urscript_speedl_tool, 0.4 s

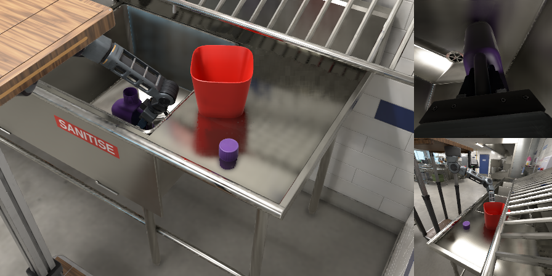R -246 1213 1262, -47 85 23, -44 0 -90, 28. Camera 1891, 0 72 70, 100 1 0

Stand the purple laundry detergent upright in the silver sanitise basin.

speedl(in_tool([0.001, 0.000, 0.004, 0.00, 0.03, 0.00]), a=5)
rq_move(113)
